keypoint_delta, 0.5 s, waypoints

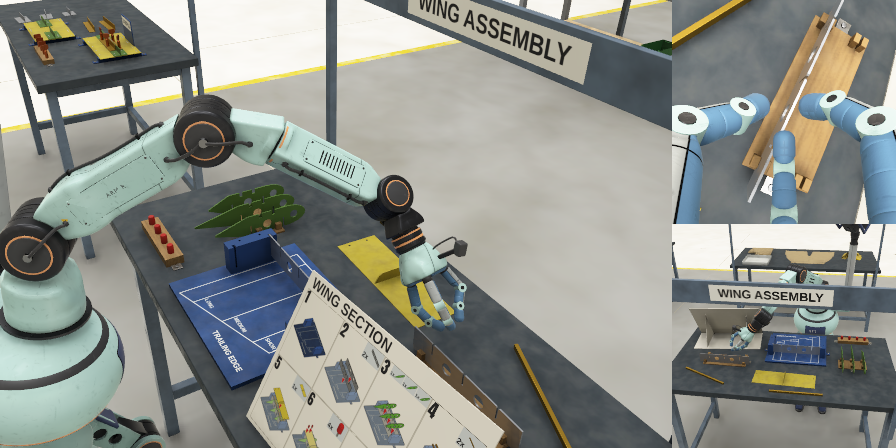R 212 810 923, 45 74 -50, -83 13 -55, 26, tips 0 -21 146, 18 11 146, -18 11 146. Base. Camera 939, 0 54 84, 100 -1 0

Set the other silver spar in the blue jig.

R526527458483500475472487474t500500500i500500500m500500500 B500500500
